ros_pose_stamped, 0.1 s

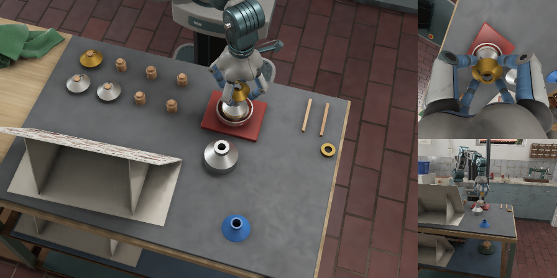R 434 161 149, 0 0 -100, 98 -21 0, 62, tips 0 -41 157, 40 0 157, 0 40 157, -41 0 157. Base. Camera 1201 278 1238, -48 -12 -87, -25 97 0
pose: {position: {x: 0.4345, y: 0.1607, z: 0.1494}, orientation: {x: 0.779, y: 0.628, z: -0.002, w: 0.001}}
gripper: {position: 0.0621}
thumb: {thumb_x: 0.0000, thumb_y: -0.0406, thumb_z: 0.1566}
index: {index_x: 0.0405, index_y: 0.0000, index_z: 0.1573}
middle: {middle_x: 0.0000, middle_y: 0.0405, middle_z: 0.1572}
ring: {ring_x: -0.0405, ring_y: 0.0000, ring_z: 0.1569}
base: {forward: 0.0000, left: 0.0000, turn_left: 0.000}

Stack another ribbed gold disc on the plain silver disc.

pose: {position: {x: 0.4346, y: 0.1598, z: 0.1433}, orientation: {x: 0.779, y: 0.628, z: -0.002, w: 0.001}}
gripper: {position: 0.0471}
thumb: {thumb_x: 0.0000, thumb_y: -0.0349, thumb_z: 0.1551}
index: {index_x: 0.0301, index_y: 0.0000, index_z: 0.1543}
middle: {middle_x: 0.0000, middle_y: 0.0302, middle_z: 0.1542}
ring: {ring_x: -0.0301, ring_y: 0.0000, ring_z: 0.1541}
base: {forward: 0.0002, left: 0.0000, turn_left: 0.000}
